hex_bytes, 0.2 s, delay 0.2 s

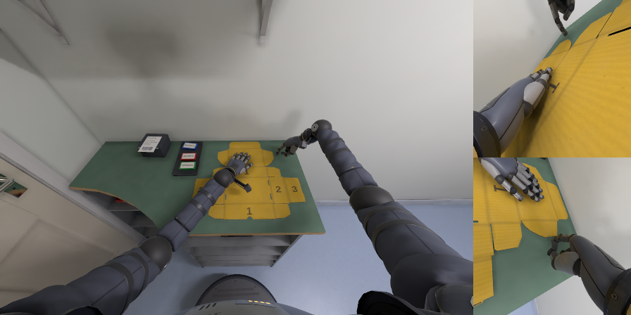R 268 585 546, 10 99 -10, -71 14 69, 0, tips 33 78 95, 29 110 121, 5 40 64, -10 38 59, -22 37 54. L 14 656 501, 3 94 34, -47 32 -83, 31, tips 55 -104 74, 26 -145 95, 4 -154 101, -18 -145 97, -40 -123 85. Base. Head -2 47. Camera 1462, 0 73 68, 100 0 0

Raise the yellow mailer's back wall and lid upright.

800800800800800800FFF80080080080080080080080080080080080080080080080D80F82B800800800B058178098078037FD7F37FD80D806800800800800800800800800800800800
